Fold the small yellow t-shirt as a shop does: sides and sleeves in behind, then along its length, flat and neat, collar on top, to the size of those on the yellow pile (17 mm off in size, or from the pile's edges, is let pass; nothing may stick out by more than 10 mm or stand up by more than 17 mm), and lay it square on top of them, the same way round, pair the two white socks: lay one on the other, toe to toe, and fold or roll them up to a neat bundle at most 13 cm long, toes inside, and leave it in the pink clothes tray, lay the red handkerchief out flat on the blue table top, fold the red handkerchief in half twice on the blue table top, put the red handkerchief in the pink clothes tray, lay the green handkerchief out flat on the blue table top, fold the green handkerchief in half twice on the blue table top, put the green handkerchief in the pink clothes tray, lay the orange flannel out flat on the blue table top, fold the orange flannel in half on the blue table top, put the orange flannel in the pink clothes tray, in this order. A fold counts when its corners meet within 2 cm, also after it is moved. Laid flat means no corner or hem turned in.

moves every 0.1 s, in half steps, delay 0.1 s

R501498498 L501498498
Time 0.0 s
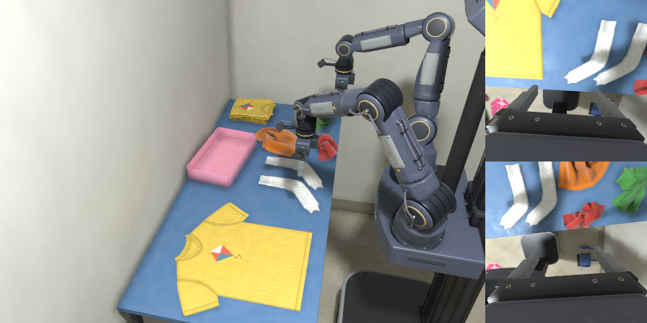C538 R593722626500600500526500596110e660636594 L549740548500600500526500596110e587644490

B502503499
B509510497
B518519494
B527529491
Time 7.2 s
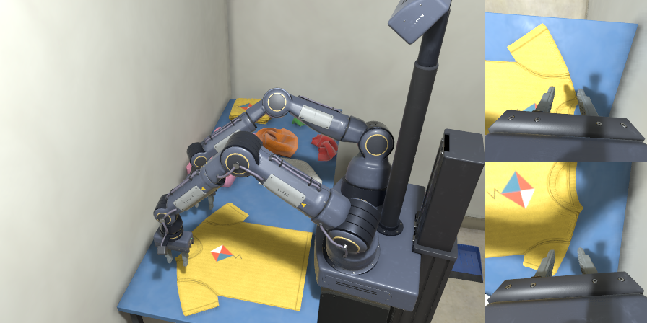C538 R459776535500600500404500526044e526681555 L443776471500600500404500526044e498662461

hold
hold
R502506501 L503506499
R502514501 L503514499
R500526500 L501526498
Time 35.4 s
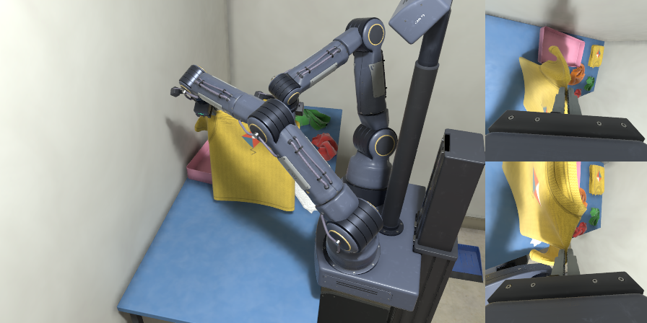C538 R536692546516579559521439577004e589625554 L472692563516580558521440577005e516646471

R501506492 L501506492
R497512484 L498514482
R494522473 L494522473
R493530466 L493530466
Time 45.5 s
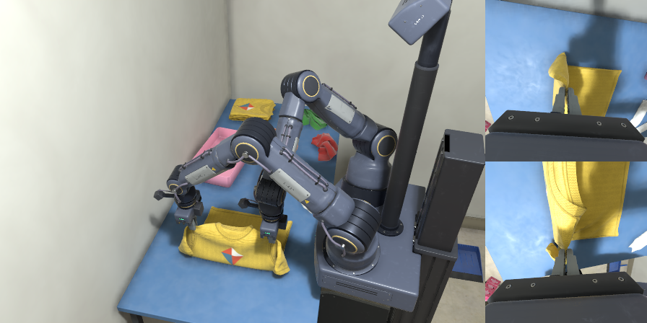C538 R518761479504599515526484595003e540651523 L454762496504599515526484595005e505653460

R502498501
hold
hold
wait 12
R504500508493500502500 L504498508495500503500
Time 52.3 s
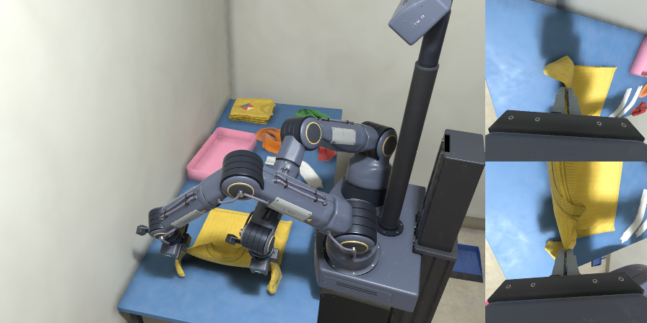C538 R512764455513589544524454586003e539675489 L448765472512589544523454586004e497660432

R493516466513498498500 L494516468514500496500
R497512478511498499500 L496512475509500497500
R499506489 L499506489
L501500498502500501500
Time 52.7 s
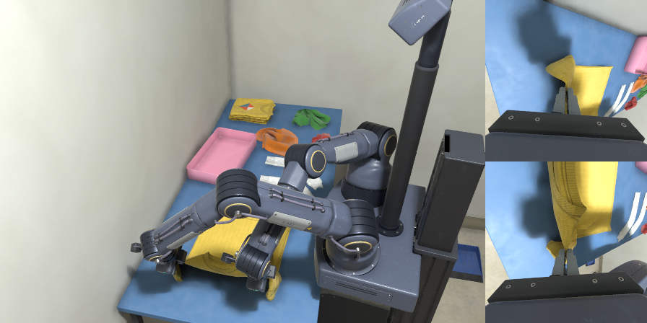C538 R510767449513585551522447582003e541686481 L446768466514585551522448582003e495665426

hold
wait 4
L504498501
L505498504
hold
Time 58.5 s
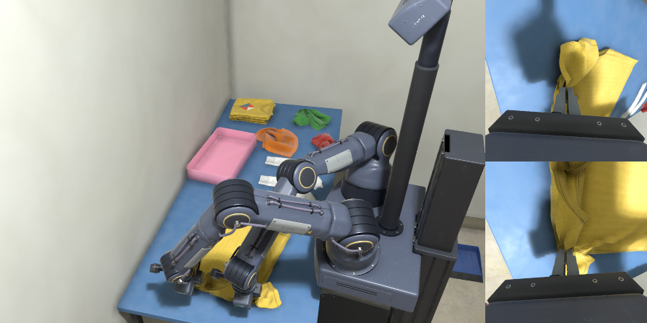C538 R499792448509594534525465590003e536700484 L458787459512588546523453585003e493669423

L508528488495500503500
L505522491495500503500
L504514493496500501500
hold
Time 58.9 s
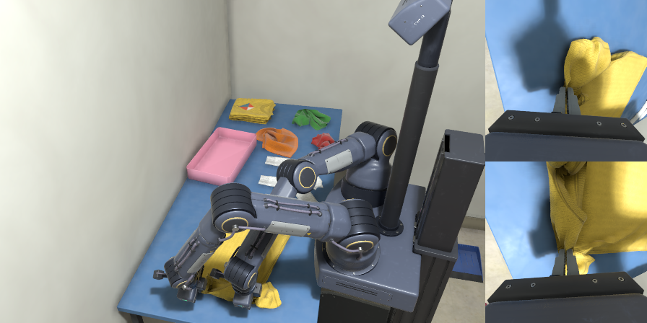C538 R499792448509594534525465590003e536700484 L459792457511590543523456587003e492672423

L502502501
hold
hold
L504498501
R503498499497500501500 L502496501
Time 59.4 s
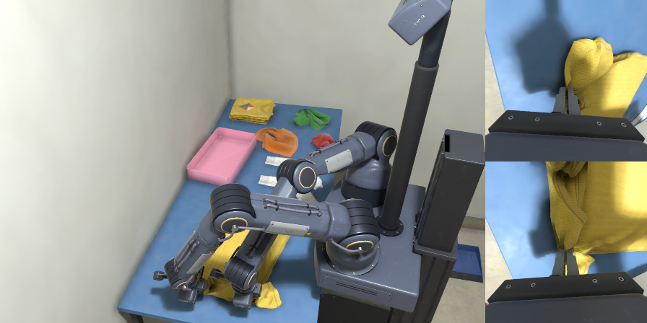C538 R499792448509594534525465590003e536700484 L459792457511590542523456587003e492672423

R503496497 L496496501
R504494493 L490494499
R506494489497500501500 L484494497503500499500
R507496485 L480492496
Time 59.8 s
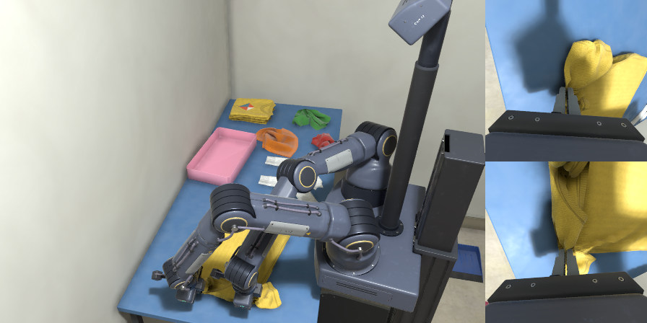C538 R500791446509594532525467591003e536699484 L457791457512590543523456587003e492673423

R506496483497500501500 L479492495504500499500
R508496482497500501500 L477492492
R508496482496500501500 L477494492504500501500
R509496480496500501500 L477496492
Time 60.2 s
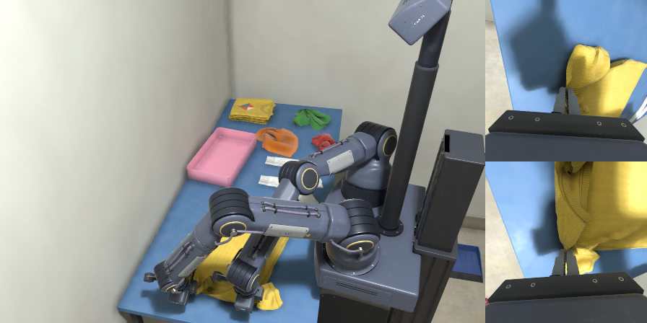C538 R501790442508595530525469592003e537700482 L452790455512589545523454585003e491675422

R507498479496500501500 L479496493503500499500
R507498479496500501500 L480496491503500499500
R506500481493500502500 L480498491504500499500
R507500479492500504500 L480500491504500499500
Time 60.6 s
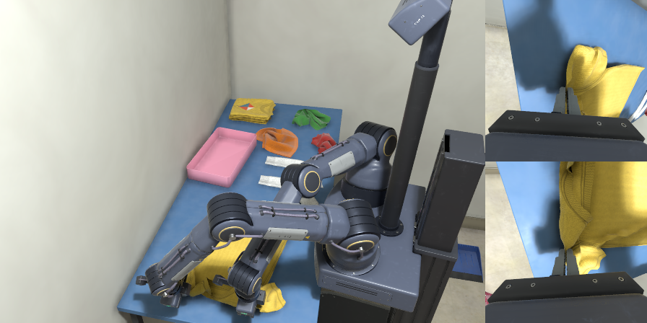C538 R502790438508596527525472593003e539701480 L447790453513587547523451584003e490679421

R510500478492500504500 L479502489504500499500
R510500478491500501500 L479502489504500499500
R509502480491500501500 L482502490504500499500
R506504483493500502500 L486500491
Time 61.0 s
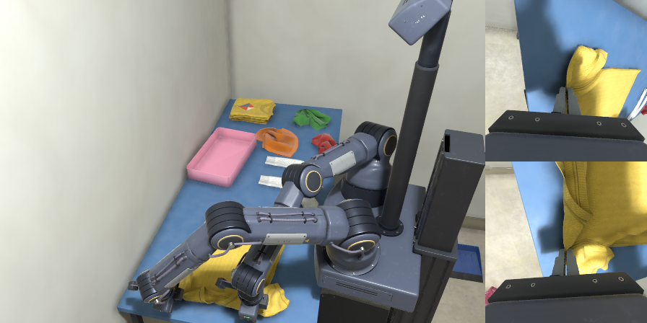C538 R503791433506597522526478594003e539700480 L442791451514586550523449583003e489684420

R507502485495500503500 L490502492502500501500
R505500491 L495500496502500501500
R503498497
L502498501
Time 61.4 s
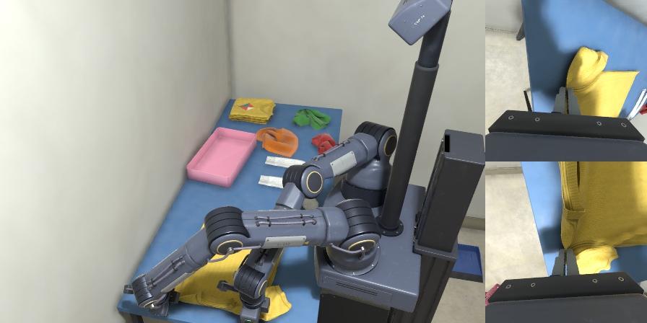C538 R503792431505598520526480594003e540701479 L440791449513585550523448582003e488686419

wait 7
R504498501500500500523 L502496501500500500523
R504496501
hold
hold
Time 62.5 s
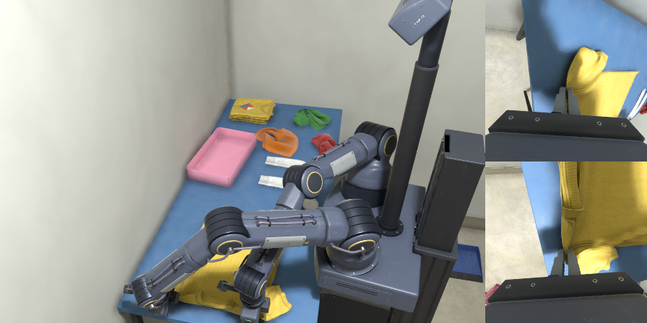C538 R504791431505598520526480594026e540701479 L440791449514585550523448582003e488686419

hold
hold
hold
hold
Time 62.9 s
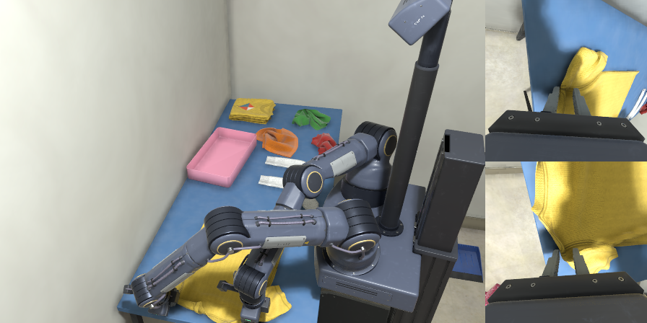C538 R504791431505598520526480594026e540701479 L440791449514585550523448582026e488686419

R501488498500500500503 L500488494
R499474496500500500507 L498476487500500500507
R501458492 L496462480
R502448494497500501510 L497454478497500501510
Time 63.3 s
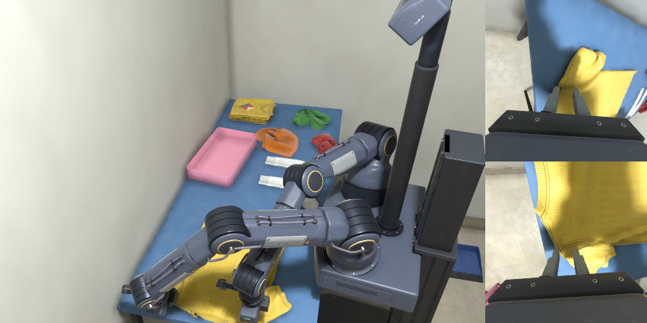C538 R503787429505598520526480594027e540699478 L439787447514585551523448582033e489683418

R501442496 L499448485493500502500
R501442503495500503500e490456522 L500446494484500503500
R505444510491500501500 L502446501477500507500
R506444519489500502504 L503446505472500507504
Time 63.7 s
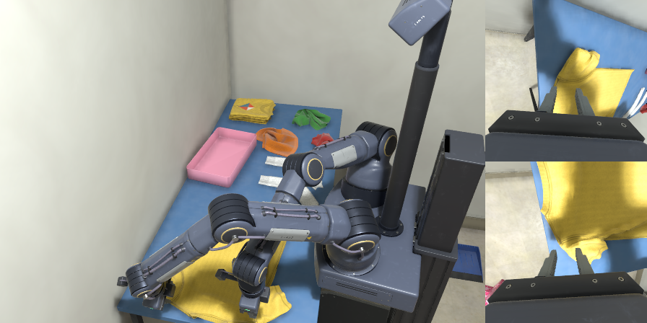C538 R503775430504599516526484595036e538688483 L439776444511590541524457587036e492672421

R508448526489500502500 L506448513470500507500
R510448533491500503500 L508448520470500509500
R511452542491500503500 L509448528470500509500
R513454549489500502504 L511450535470500507504
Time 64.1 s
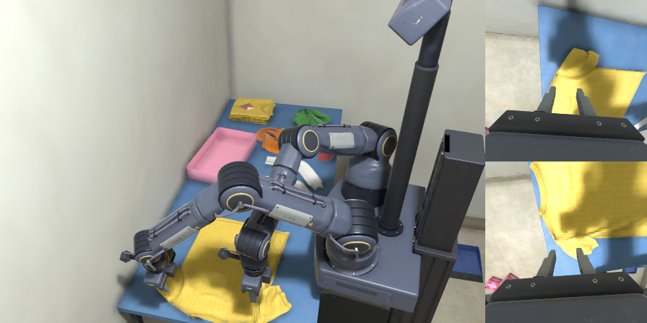C538 R505763437501600507526493596044e537672495 L440764449505598518526481595044e498659433

R514460553489500502500 L514454541473500506500
R513464555491500501500 L516456546475500506500
R512474546493500502500 L514466541481500506500
R510482533 L511478531486500504500
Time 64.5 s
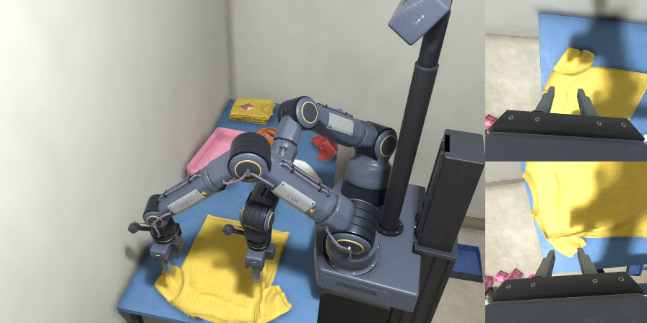C538 R507757448500600500526500596044e538660508 L443757458500600502526498597044e504651445

R506490519 L508488515
hold
R502498501500500500500 L502498501
hold
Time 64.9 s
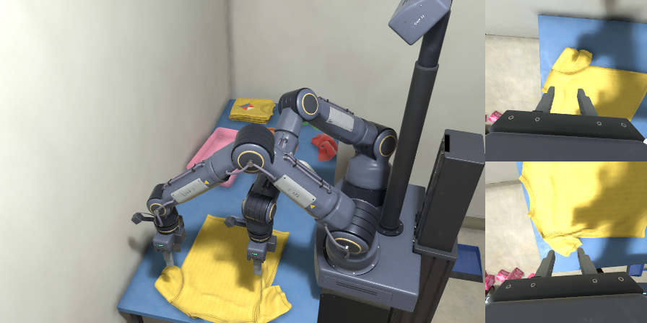C538 R507756449500600500526500596044e538658510 L443756459500600500526500597044e505650448

hold
hold
R499500516500494500500 L499498504499506502500
R491500533500488500500 L494498504499514502500
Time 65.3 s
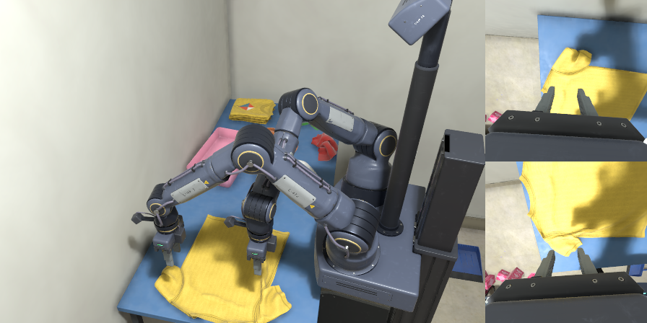C538 R507756450500600500525500597044e538658511 L443756459500600500528500596044e505650448

R485500552500480500500 L487498506500522500500
R480500565500474500500e485500558 L485500506500526500500
R474500576500468500500 L483502507500530500500
R473502581500466500500 L482502509500534500500
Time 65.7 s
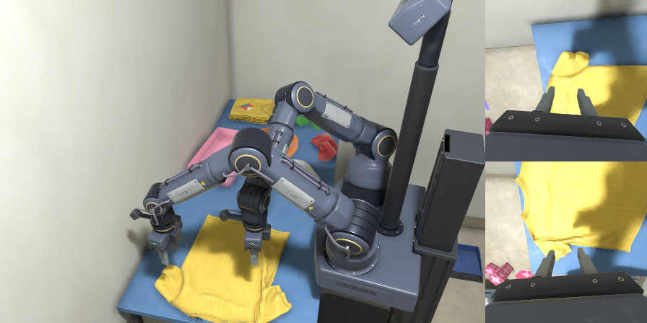C538 R503756463500600500507500600044e535658522 L440756460500600500545500590044e503652447

R470504583500464500500 L480502508500536500500
R471502579500466500500 L483502507500534500500
R471504579500466500500 L482504509500534500500
R470504576502466501500 L485504508499534502500
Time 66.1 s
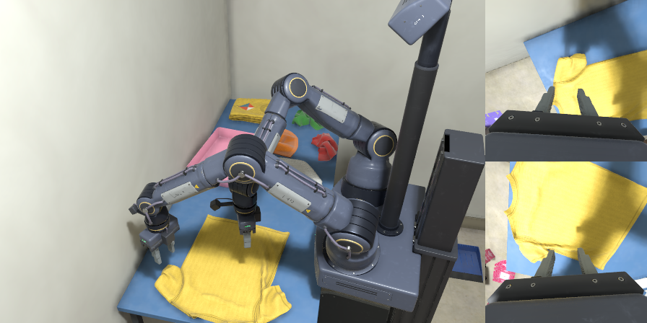C538 R496757480500600500481500598044e534658536 L435757462500600500566500575044e500656446

R469506574502466501500 L487506506499534502500
R467508573500464500500 L485506508500536500500
R468508569500466500500 L485506506500534500500
R468508569500466500500e495524551 L487508506500534500500
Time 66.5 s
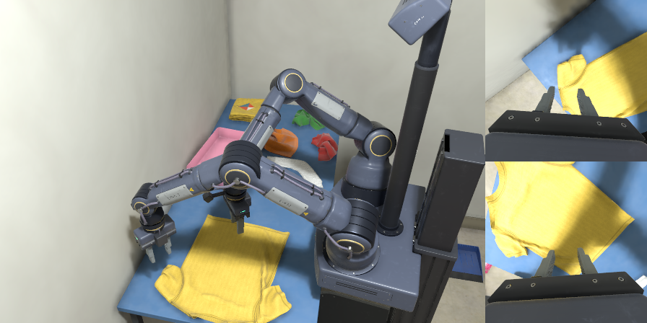C538 R488759497500600500454500589044e533661547 L431759463500600500585500553044e497660446

R466508569500464500500e495526551 L490506505499536502500
R466510569500464500500e495528545 L491508508500536500500
R466512564501468503500e495526539 L490512505500534500500
R466514562501470503500 L491514503500534500500
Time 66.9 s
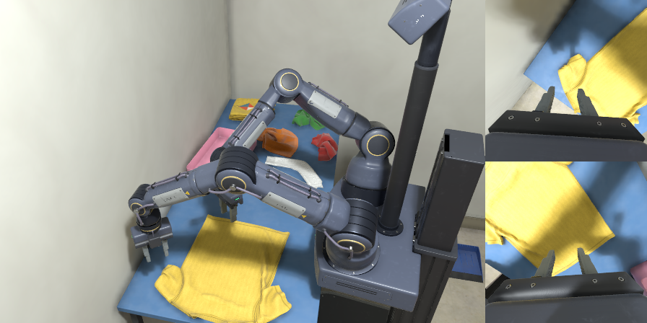C538 R481761509500600500436500576044e533666557 L429761464500600500595500532044e495664445

R464518564500470500500 L492518504500534500500
R465522560500470500500 L494522506500534500500
R464526557500470500500 L492526504499534502500
R464530557500468500500 L492530504501534503500
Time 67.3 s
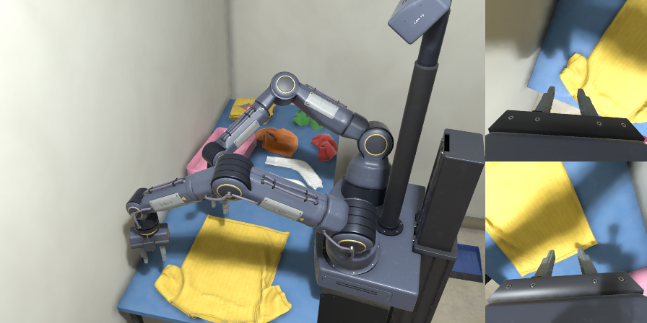C538 R473766522500600500420500560044e531673563 L427766465500600500600500507044e492669445

R461534559500468500500 L495534503502534501500
R461536554501470503500 L495536503500534500500
R465534547501472503500 L494532504500532500500
R468532546500474500500 L497532501500530500500
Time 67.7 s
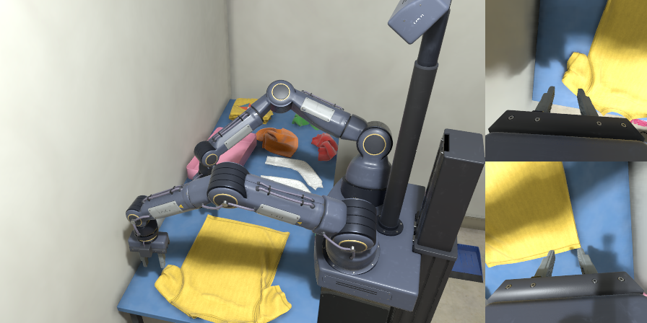C538 R465774534500600500409500541044e529683566 L425774466500600500598500482044e489675444

R474526533500480500500 L499526502499524502500
R484518522501486503500 L499516502499516502500
R494508513501492503500 L502508501500508500500
hold
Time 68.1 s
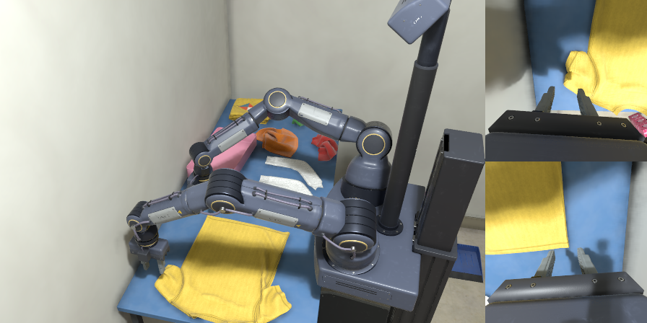C538 R460778539500600500405500530044e528688566 L424778466500600500595500469044e488678444

hold
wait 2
R501506498 L502506501
R501518498 L502518501
R501532498 L502532501
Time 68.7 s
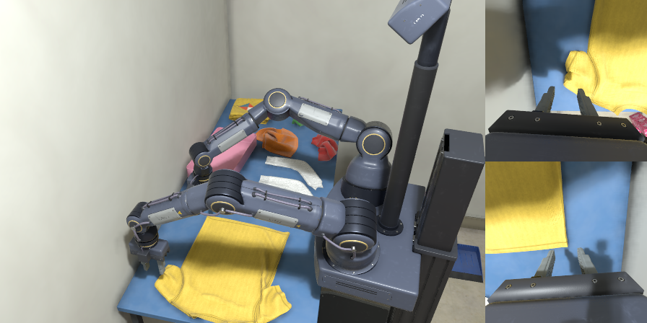C538 R460780539500600500405500530044e527690566 L424780466500600500595500469044e487680444

R500540500 L502540501
R501546498e493540496 L502544501
R503546499 L502546501
R503536499 L502536501
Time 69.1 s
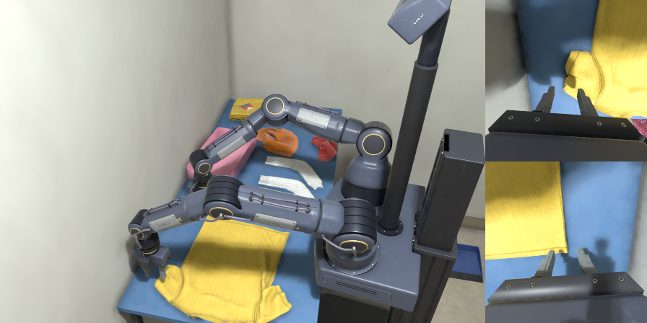C538 R460789539500600500405500530044e526697565 L424789466500600500595500470044e486687445

R500522500 L503524499
R502512501 L503510499
hold
hold
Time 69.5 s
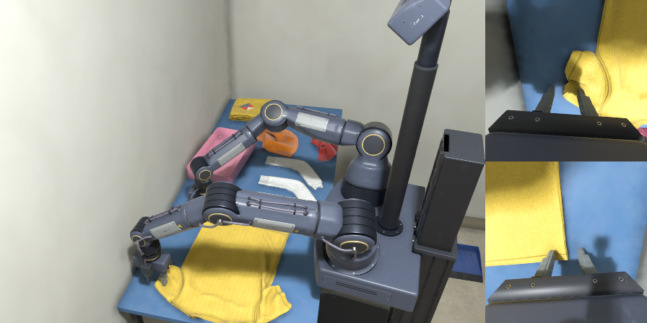C538 R460793539500600500405500530044e526699564 L424793466500600500595500470044e485689445

L502498501
hold
R503500499 L502502501
R503504499 L502504501
R502506501 L504504501
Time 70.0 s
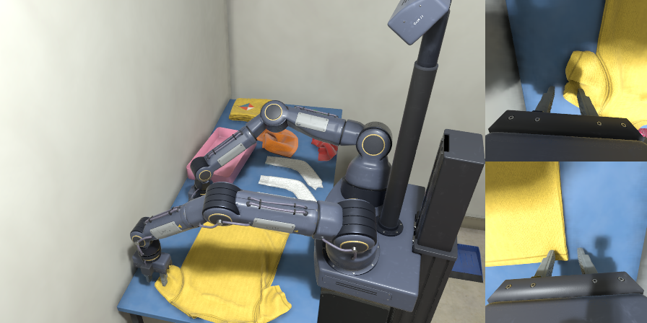C538 R460794539500600500405500530044e525699564 L424794466500600500595500470044e485690445

R502506501 L502504501
R502504501 L502504501
R502504501 L503506499
R502504501 L504506499
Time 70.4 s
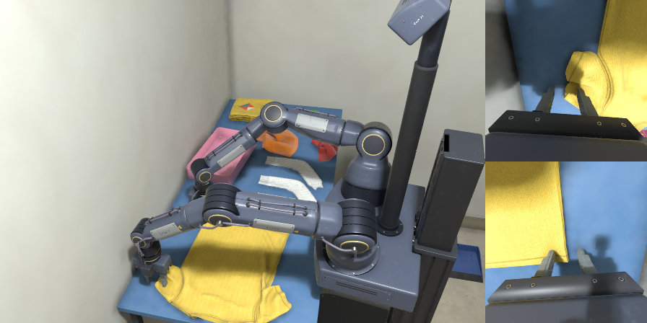C538 R460795539500600500405500530044e525700564 L424795466500600500595500470044e485691445

R502506501
R502506501
R502506501
hold
hold
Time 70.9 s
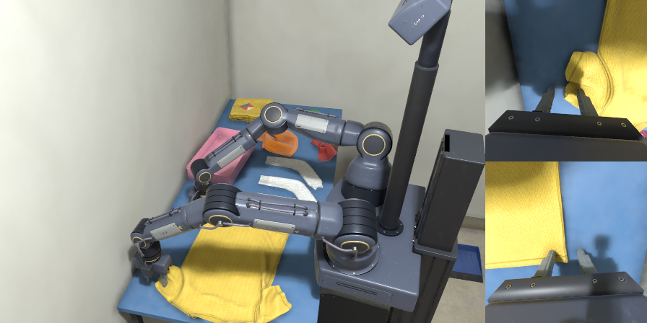C538 R460796539500600500405500530044e525701563 L424795466500600500595500470044e485691445

R504506499500500500497 L504506499500500500497
hold
R506504500499500502494 L507506498500500500494
R507504498 L509504499
R507504498502500501497 L509504499500500500491
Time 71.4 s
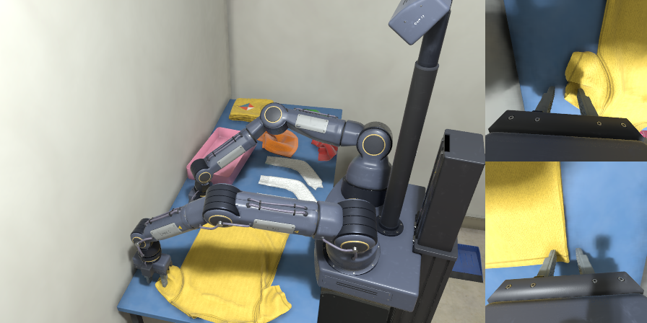C538 R460796539500600500405500530038e525700564 L424795466500600500595500470040e485691445

R507506498 L507504498
R507504498500500500496 L507504498499500502496
L509506499
R507504498499500502497 L509506499500500500497
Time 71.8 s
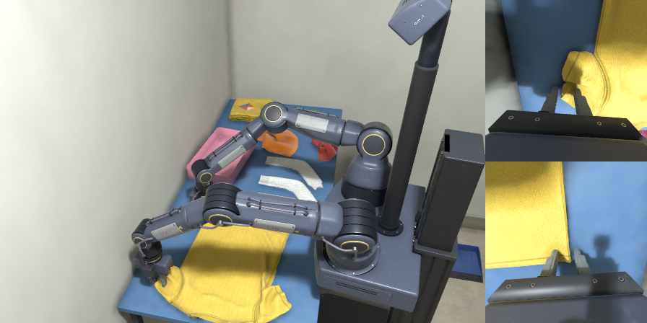C538 R461796538500600500405500531031e525700564 L425795466500600500595500470031e485690445

L509504499
R507506498500500500497 L507504498500500500496
R509504499 L509504499
R509504499500500500497 L509506499500500500497
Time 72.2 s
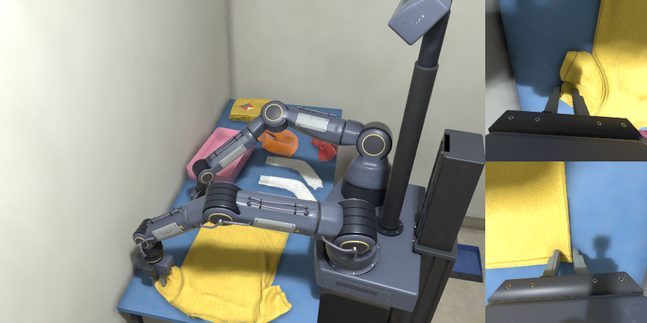C538 R462796538500600500405500531024e526699564 L426795465500600500595500470024e485689445

R507506498
R507506498500500500496 L509504499500500500497
R509504499 L509506497
R509506499500500500497 L509506497500500500496
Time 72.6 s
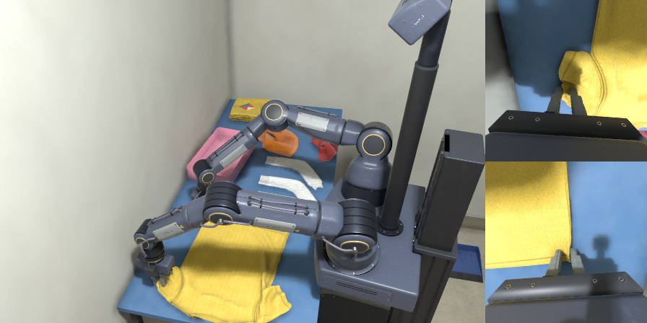C538 R463796538500600500405500531017e526699565 L427795465500600500595500470018e485688444

hold
R509504499500500500493 L509506497500502500493
R511504498500500500493 L512504496498502499493
R511506499500500500495 L511504498
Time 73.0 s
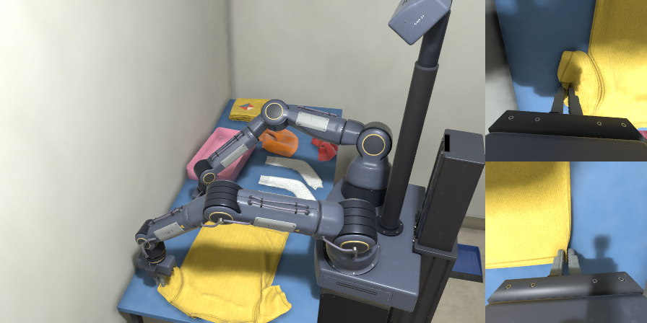C538 R464796537500600500405500531004e526698565 L428795465499600500595501469005e486687444

L509506499
R506504500
hold
hold
hold
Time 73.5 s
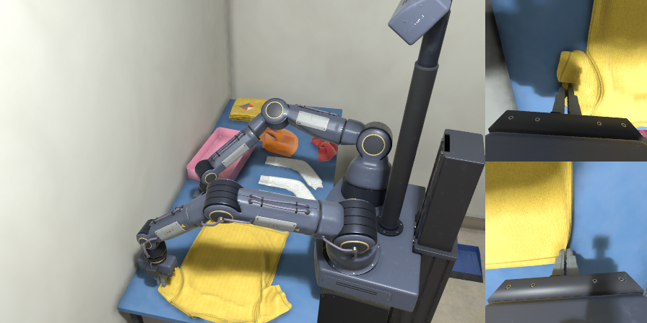C538 R464796537500600500405500531003e526697565 L428795465499600500595501469005e486686444

R504502499 L507498498
R504498499 L507492498501500498500
R506492500 L507480498
R506486500 L509470499
R506482500499498502500 L511462499
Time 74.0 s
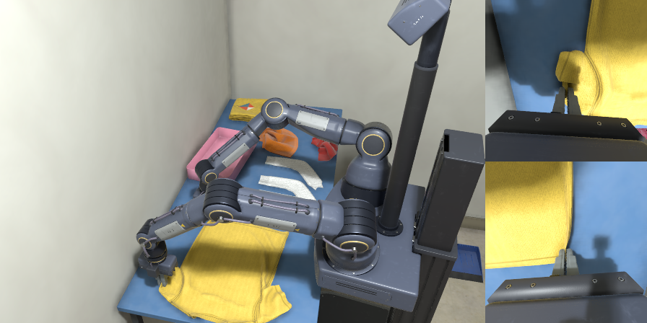C538 R465795537500600500405500531003e527696566 L429792464500600500595500469004e487683443

R507482498 L513464498500498500500
R509482499 L516464495
R511484498 L519466494
R513484498 L523466495
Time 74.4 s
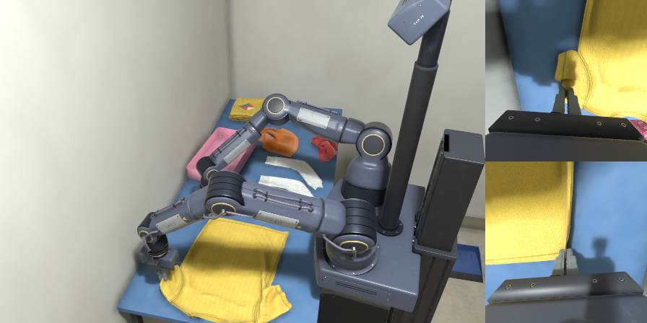C538 R466791537500600500405500530003e528692567 L432785464500600500595500470004e489675441

R513484498 L525468494
R514486496501500504500 L528470493501500504500
R514486496503500509500 L528476493503500509500
R516488497504500512500 L530478491505500510500
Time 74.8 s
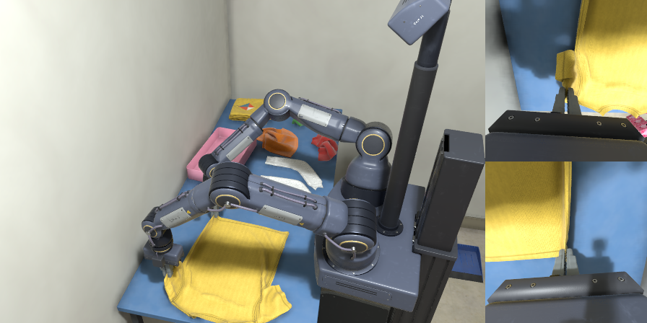C538 R468788536497600501405497530003e529688568 L437779462498600501595502470004e493666439

R516488495502502511500 L530478491505500510500
R516490495502500511500 L531482489502500511500
R516492497504500512500 L532484492502500511500
R516492495504500512500 L532486492502500511500
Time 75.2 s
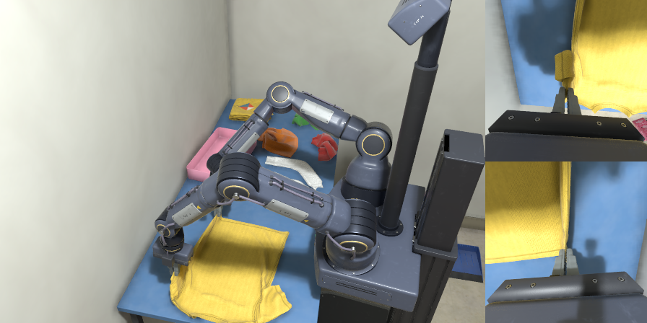C538 R471786535489599503405488530003e531681569 L443775460490599504595511470004e498658436

R519492494504500512500 L535488491504500512500
R518492496504500512500 L535492489504500512500
R518496496502500511500 L535492489504500512500
R516496495502500511500 L535496491502500511500
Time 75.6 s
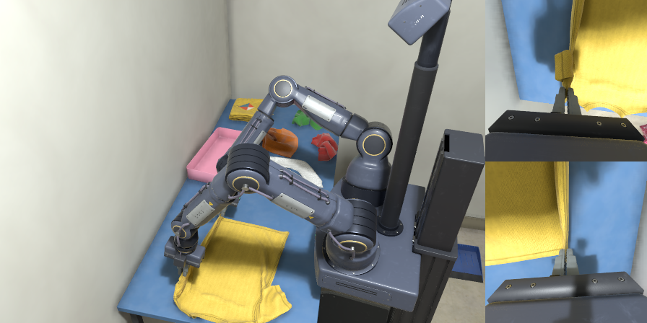C538 R475785534480598506407479529003e533675567 L450773458481598507594520471004e504651434

R518498498504500512500 L535498491502500511500
R518498496504500512500 L535500491504500512500
R519498494504500512500 L535502491504500512500
R516498495504500512500 L535504491502500511500
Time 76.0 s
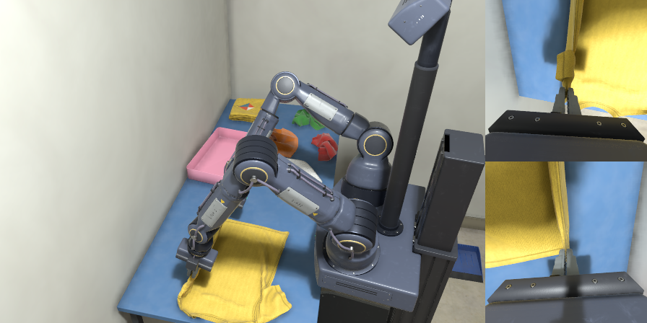C538 R478785533472596509409471529003e533670563 L457773456473596510591529472004e507647436

R516500497504500514500 L535506491502500513500
R518504498504500514500 L533510490504500514500
R518504496504500512500 L532514492504500512500
R516506495504500512500 L530518491504500512500
